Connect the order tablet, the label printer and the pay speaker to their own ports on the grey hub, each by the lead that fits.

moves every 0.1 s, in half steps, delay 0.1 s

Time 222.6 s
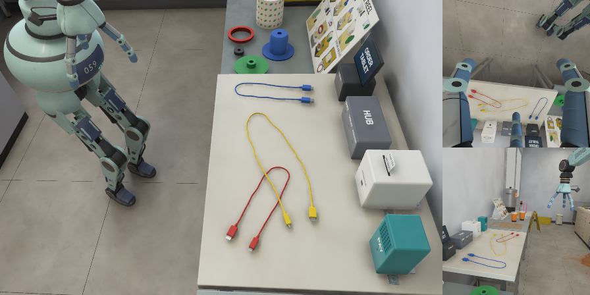C551 R417618416499600500542500591142t500418647i571541647m429541647e375526487

hold
B501499501
B503496502
B505493504
B507490506
B510486509
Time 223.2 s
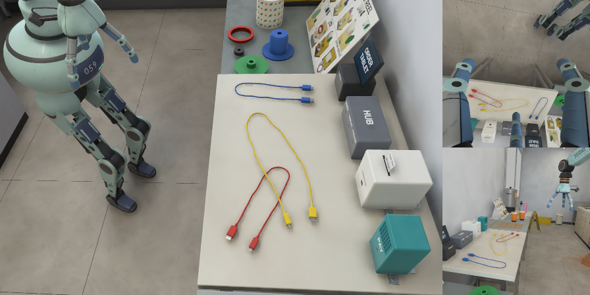C551 R418618415499600500542500591142t500418647i571541647m429541647e376526485

B513482511
B515479512
B517477514
B519475516
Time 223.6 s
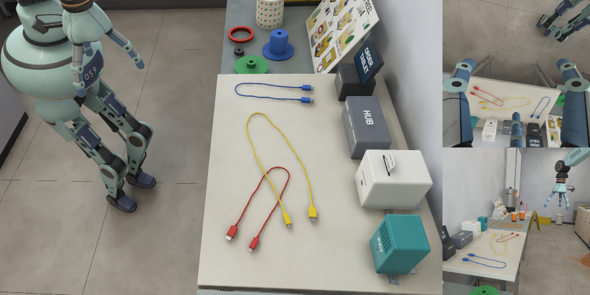C551 R423618407499600500539500592142t500418647i571541647m429541647e378526477

B522471518
B523469518
B524468519
B526465521
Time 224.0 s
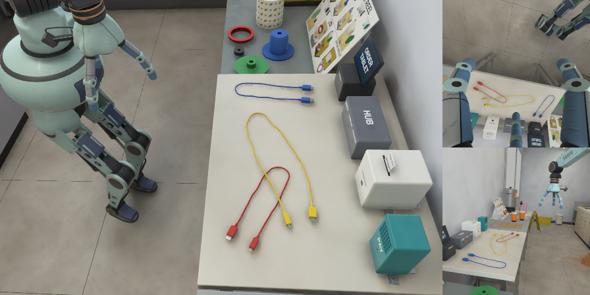C551 R432618396499600500534500594142t500418647i571541647m429541647e384526463

B526464522
B527464522
B528463523
B528463523
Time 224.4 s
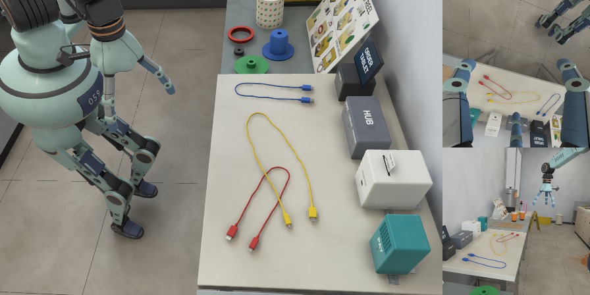C551 R444618383499600500528500596142t500418647i571541647m429541647e391526446

B529462523
B529462523
B528462523
B527463523
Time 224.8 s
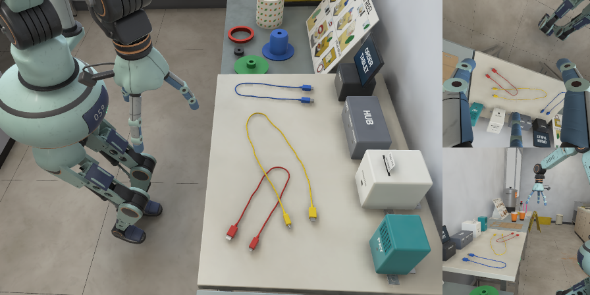C551 R457618369499600500521500598142t500418647i571541647m429541647e401526429

B526465522
B525467520
B523469519
B521471518
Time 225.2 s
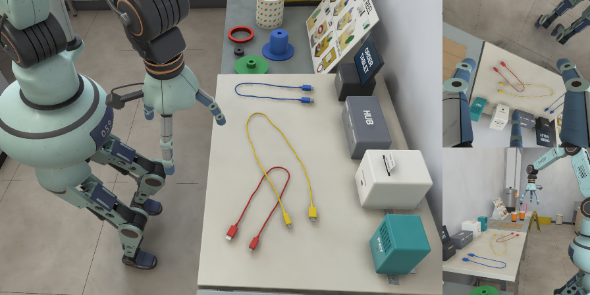C551 R471618357499600500514500599142t500418647i571541647m429541647e410526413

B520473516
B518476515
B516478513
B514481511
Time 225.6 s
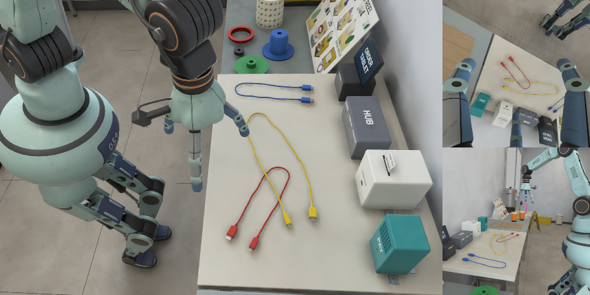C551 R482618348499600500509500600142t500418647i571541647m429541647e419526401

B512484510
B509488508
B506491505
B504495503
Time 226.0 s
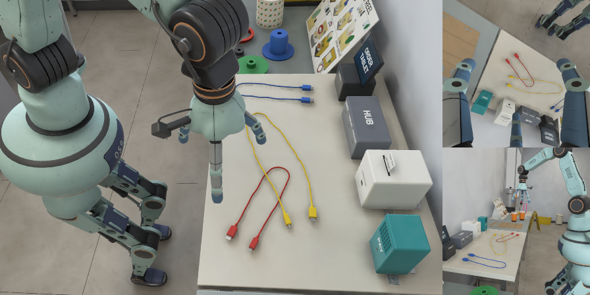C551 R489618344499600500506500600142t500418647i571541647m429541647e424526394

hold
hold
hold
hold
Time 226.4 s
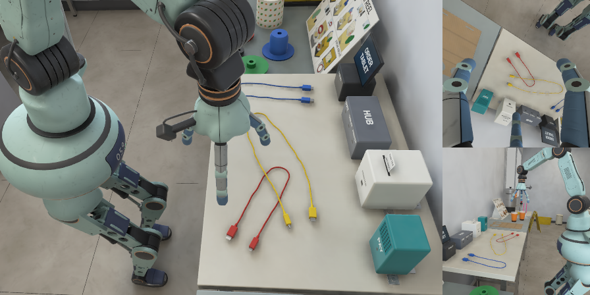C551 R490618343499600500506500600142t500418647i571541647m429541647e425526393

hold
hold
hold
R505504503501504496500t500507500i494497500m506497500
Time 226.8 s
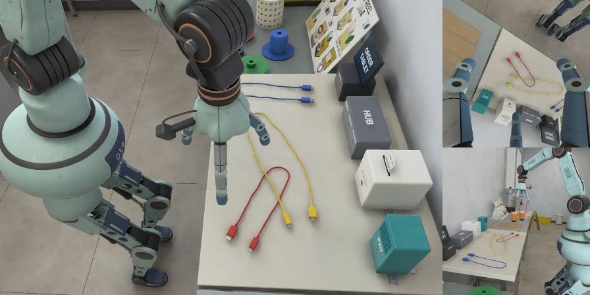C551 R490618343499600500506500600142t500418647i571541647m429541647e425526393

R511508507502510491500t500512500i490494500m510494500
R520514511502520487500t500511500i490494500m510494500
R527522515504530480500t500509499i491495499m509495499
R536526516507544473500t500506500i491495500m509495500
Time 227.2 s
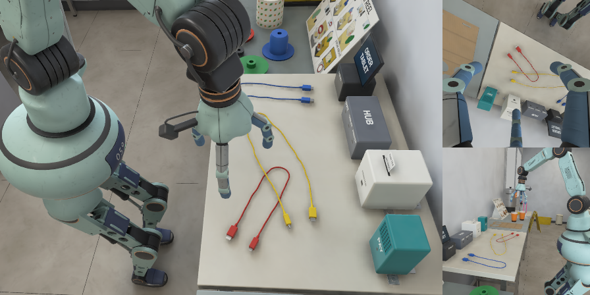C551 R494620345507600501517498599124t500430647i560535647m440535647e424526394

R543528516507556469500t500505500i490495500m510495500
R541530517511566466500t500505500i490494500m510494500
R536532516516576462500t500507500i490494500m510494500
R526534517518580463500t500508500i490494500m510494500
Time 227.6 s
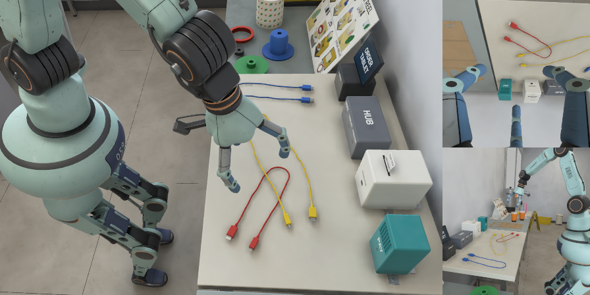C551 R504627349531595499556483581102t500437647i549528647m451528647e423525395

R516538518519582467500t500508500i490494500m510494500
R513538521520582471500t500508500i490494500m510494500
R513536521519578473500t500508500i490494500m510494500
R516536520517574474500t500509500i489494500m511494500
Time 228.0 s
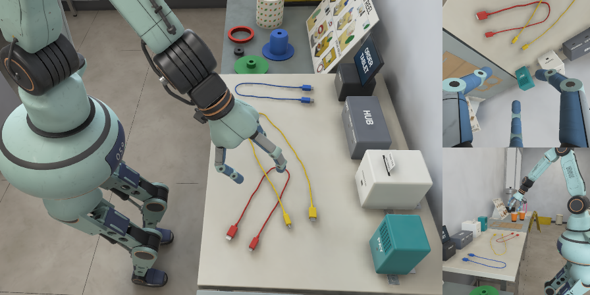C551 R508635353549586486585457531077t500447647i537522647m462522647e422524398

R523536520515574473500t500511500i489494500m511494500
R525534522513568475500t500512500i489494500m511494500
R528534523511562476500t500512500i489494500m511494500
R531538526509564474500t500512500i493496500m507496500
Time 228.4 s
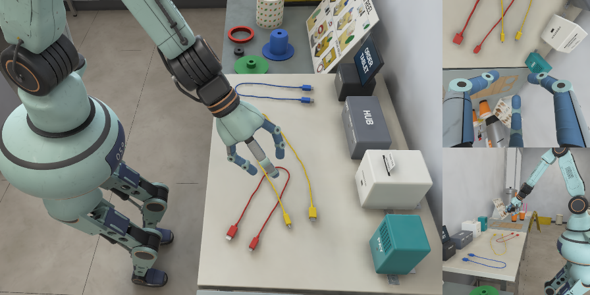C551 R513643357552579467578440480050t500460647i525515647m475515647e427526400

R533544528507564475500t500513500i495497500m505497500
R533548528505566474500t500513500i496498500m504498500
R531548528502566470500t500503499i495497498m505497498
R529546527497564468500t500513494i481489490m519489490
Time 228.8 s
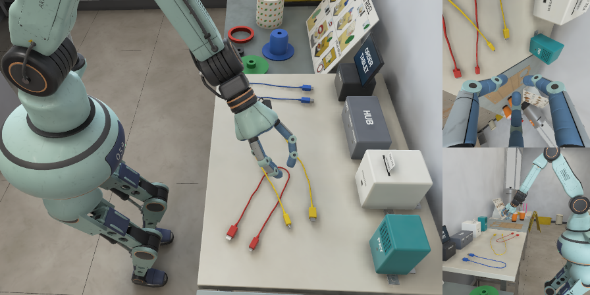C551 R520652362545571446545429445029t500476647i518511647m482511647e442534403

R530544522492566465500t500505499i495497498m505497498
R531540520490568459500t500516494i485491491m515491491
R532536517489570455500t500496503i510505505m490505505
R530534516488570452500t500496503
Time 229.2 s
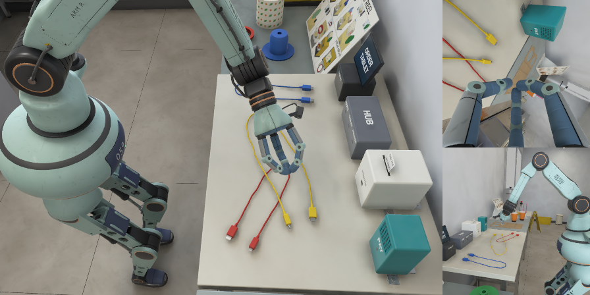C551 R526661366529556422492420440003t500487643i506503641m494503641e460549412

R526534517491568448500m490507505
R523538520495564449500
R521542523500558450500
R526544524503546455500
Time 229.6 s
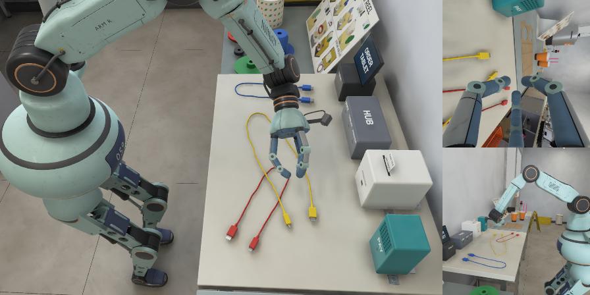C551 R531669370505545411437432462023t500480647i517509647m483510646e473569419

R530544522506534463500
R529540520508522470500
R530532516506514479500
R524520511504506486500
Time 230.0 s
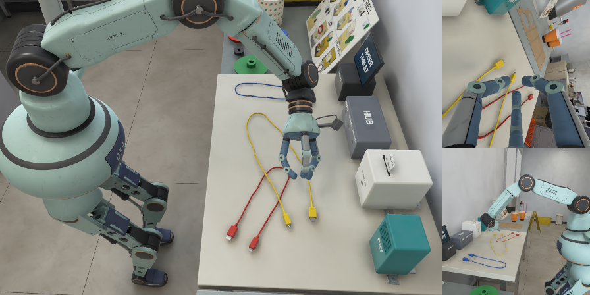C551 R537678374495549413415452478024t500480647i517509647m483510646e479584421

R517512507502502493500
R509504503
hold
hold
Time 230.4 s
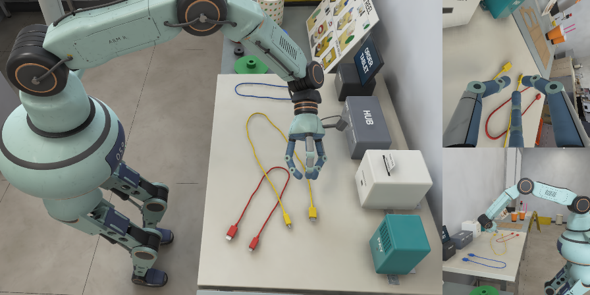C551 R540681376496550413412457479024t500480647i517509647m483510646e480589422

hold
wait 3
R503506491
R506514479500502500500
R512526463500506500500
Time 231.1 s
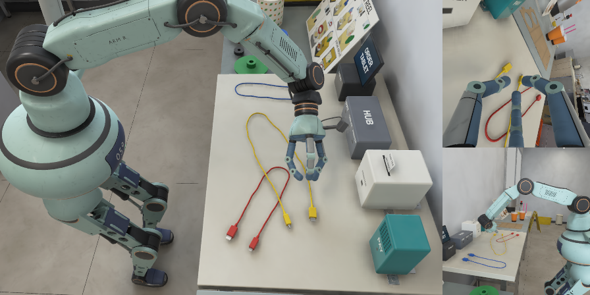C551 R540681374496550413412457479024t500480647i517509647m483510646e480589421

R515534452500510500500
R513538454500508500500
R510538464500506500500
R506536477
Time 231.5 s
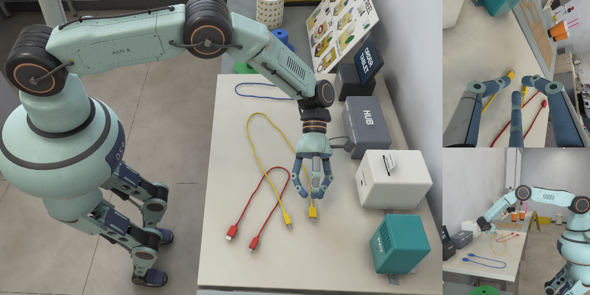C551 R543689365490550414411456485024t500480647i517509647m483510646e483599416

R502534487
R501522496
R499516498
hold
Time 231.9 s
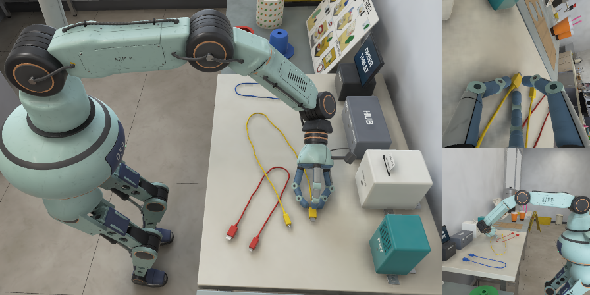C551 R543694363489550414411457486023t500481646i517509647m484511646e484606414

Rt500498501
Rt500497501m498498501
Rt500496501
Rm497498501
Rt500495502
Rt500501502i495498500m502495500
R498504501t500502501m503496500
R498502501t500503501m504496500
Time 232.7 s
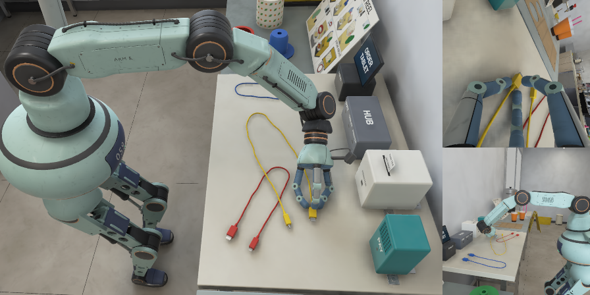C551 R544695363490550414411457486019t500483646i516509647m486510647e484607414

Rt500504501i495497500m504496500
R498502501t500504501i496497500m504497500
Rt500501499i498499499m502498499
R500504500t500504498i495497497m506497497
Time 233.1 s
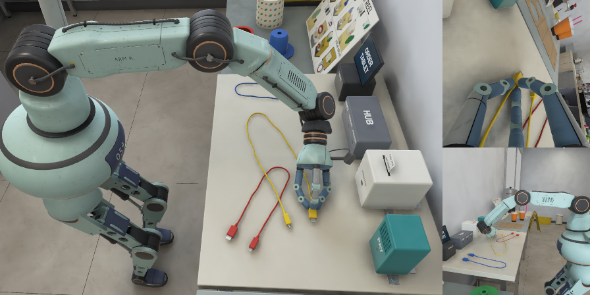C551 R543695363490550414411457486008t500488647i510506647m490506647e484607414

R500506500
R500508500m504497498
R500510500
R498512501
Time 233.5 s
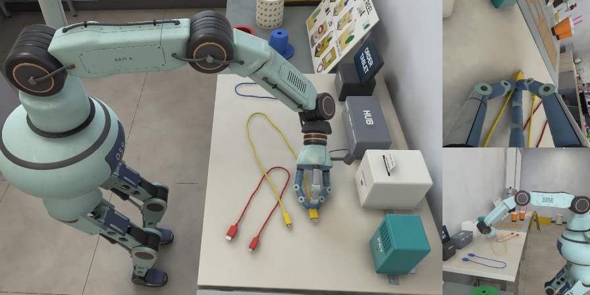C551 R543696363490550414411457486003t500491645i507504645m492507646e484607414

Ri498499500m503495498
R498508501t500501500i497498499m504494498
R498504501t500502499m504494497
R498500501
R498498501i496498498m505494497
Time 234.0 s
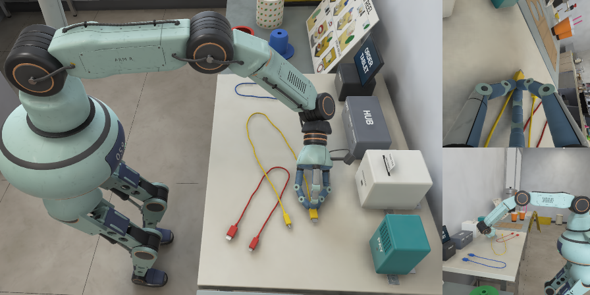C551 R543696363490550414411457486003t500491645i507504645m493507646e484608414

R498494501
R501488502t500502499i498499499m504495497
R501482504i499500500m503496498
R500476506
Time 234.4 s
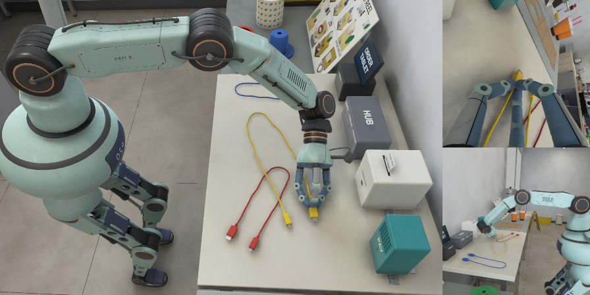C551 R543694363490550414411457486002t500490646i506503645m492506646e484606414

R500472506
R501482504
R500496500
hold
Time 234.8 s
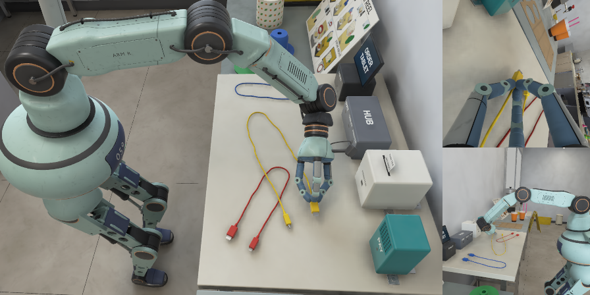C551 R543689364490550414411457486003t500490646i506504645m492506646e483602415

hold
hold
R504494501500492500500
R509488502500482500500
R518478505499468498500
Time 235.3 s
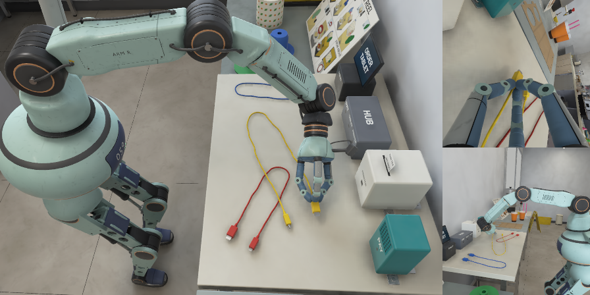C551 R544689364493550414412456482003t500490646i506504645m492506646e483601415

R525472507499456498500
R531466512500444500500
R530466518500438500500
R529468527499438498500
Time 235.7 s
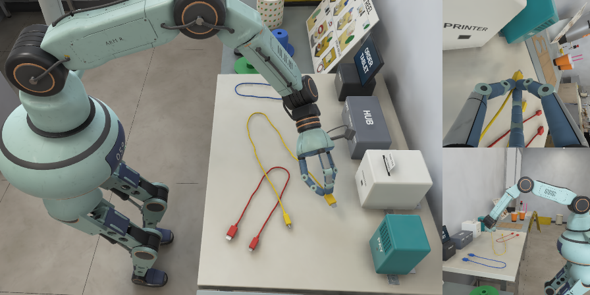C551 R551682366525549417424457452003t500490646i506504645m492506646e480586416

R526470532499436498500
R522472539499436498500i498499499
R518474547499434498500t500503499m504495497
R513480557499436498500t500504499i497498498m505495497
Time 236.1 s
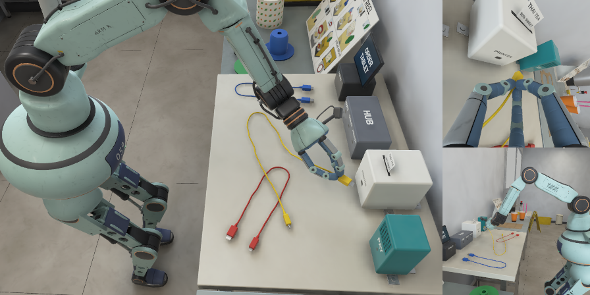C551 R557676375561549438455457422003t500490646i506503645m492506646e475571413

R508484562499438498500t500504498i496498498m506495496
R503490572501440498500t500505498
R498494582501448498500
R494496590501462498500
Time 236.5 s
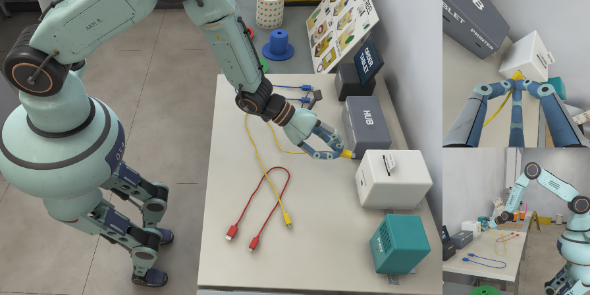C551 R559673391583548471493457410002t500490646i506503645m492506646e471564410

R492498592501476496500
R491506595501486496500t500504498i497499498m505495497
R488514593t500502499i499500500m503496498
R489528587
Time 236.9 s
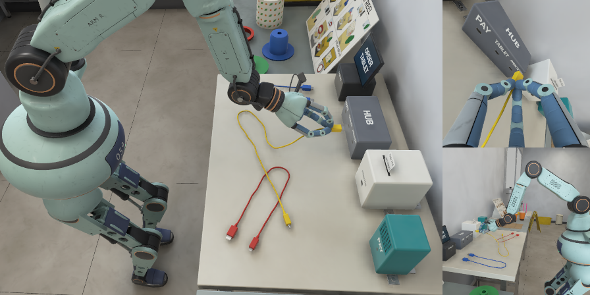C551 R557674412587547485507458410002t500490646i506503645m492506646e470563416

R490542584501500498500
R496550576
R498554570
R505548553502500499500
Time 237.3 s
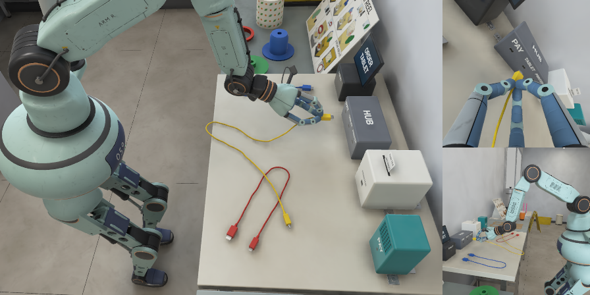C551 R555683429588546485506458409002t500490646i506503645m492506646e472570428

R511542536
R513528517
R510516505
hold
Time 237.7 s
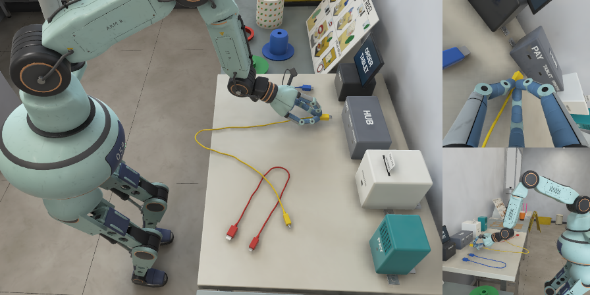C551 R557691436588546485506459409002t500490646i506503645m492506646e475579434

hold
hold
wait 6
R506496500
R511488503502500499500
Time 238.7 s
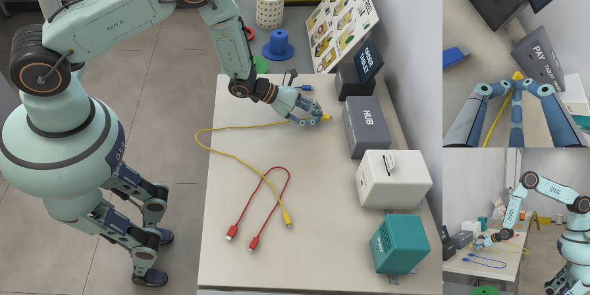C551 R557691436588546485506459409002t500490646i506503645m492506646e475580434

R520480502504498499500
R524476503506498500500
R520480502507498502500
R513486500504498501500
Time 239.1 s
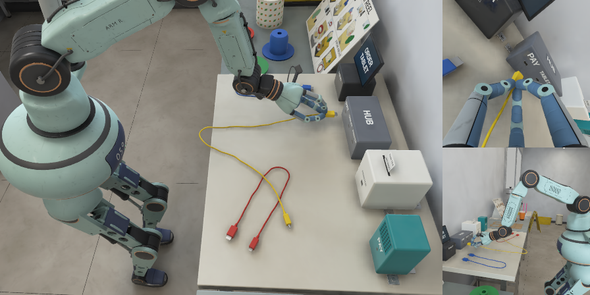C551 R561688437588546487507462408002t500490646i506503645m492506646e475578433

R506492500
hold
hold
hold
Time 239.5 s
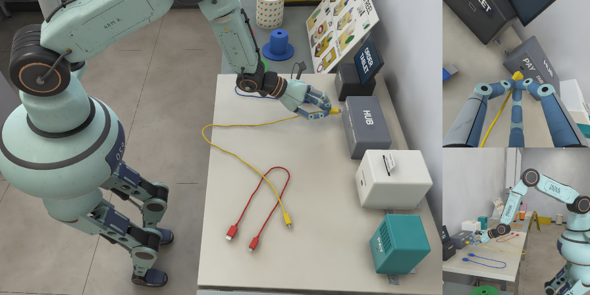C551 R563686437588547489508463407002t500490646i506503645m492506646e474576432

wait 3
R507498502
R513496502
R513500500
R508502498
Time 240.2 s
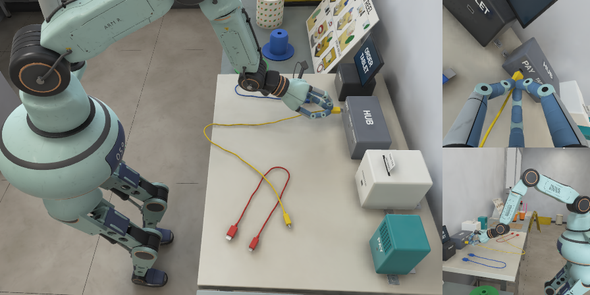C551 R565685437588547489508463407002t500490646i506503645m492506646e474577432

R505502496
R505502496
R505502496
hold
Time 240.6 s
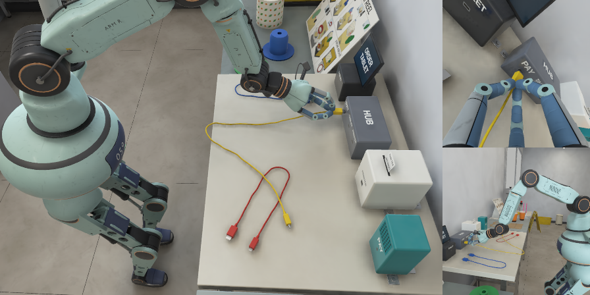C551 R566686437588547489508463407002t500490646i506503645m492506646e475578432

R504500501
R505498503
R505498503
hold
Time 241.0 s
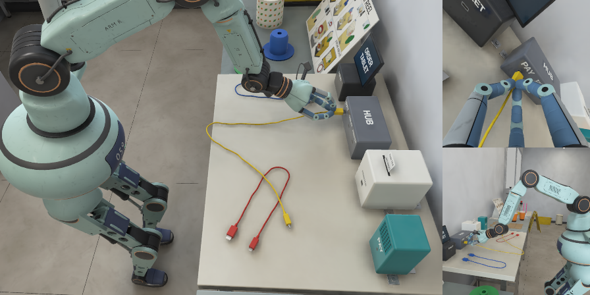C551 R567686437588547489508463407002t500490646i506503645m492506646e475578432

hold
R506498500t500504498i498499498m505496497
R510498499
R515498500
